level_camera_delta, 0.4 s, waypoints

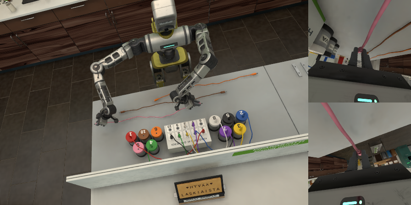R -622 1273 594, -70 71 -8, 3 -9 -100, 12. L 87 1274 688, 69 72 9, -20 7 98, 12. Base. Camera 1351, -15 86 49, 99 17 0

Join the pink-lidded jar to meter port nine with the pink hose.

R538405484479528468488 L500407480477477530488
